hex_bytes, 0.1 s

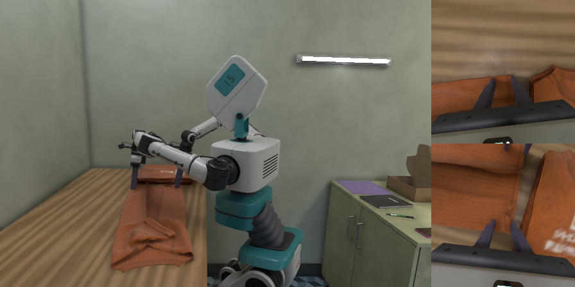R -190 491 1376, -22 97 -5, -18 0 98, 44. L -408 492 1341, -13 99 -2, -18 0 98, 44. Base. Camera 518, 1 19 98, 100 -3 0

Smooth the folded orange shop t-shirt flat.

8027FE816800800800A8A7FF7FF818800800800A79800800800
